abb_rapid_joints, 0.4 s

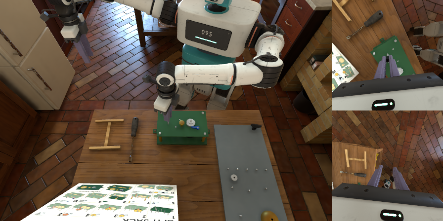R joints 132 62 -112 81 -74 108 -101, 450 -441 280, 0 0 -100, -88 -48 0, 40. L joints 105 7 -99 74 -73 87 -18, 491 -6 148, 0 0 -100, -99 -10 0, 12. Torso joints 373. Base. Camera 844 210 812, -47 -30 -83, -49 87 -3
T_ROB_R: MoveAbsJ [131.9,62.4,-112.1,80.8,-73.9,108.3,-101.1], vmax, fine, tool0;
T_ROB_R: g_MoveTo 39.9;
T_ROB_L: MoveAbsJ [105.1,7.0,-99.2,74.3,-73.3,87.3,-18.5], vmax, fine, tool0;
T_ROB_L: g_MoveTo 12.0;
Set_torso [373.1];
Set_base [0.0,0.0,0.0];

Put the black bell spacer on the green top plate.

T_ROB_L: MoveAbsJ [105.1,7.0,-99.8,74.5,-73.3,86.6,-18.4], vmax, fine, tool0;
T_ROB_L: g_MoveTo 0.0;
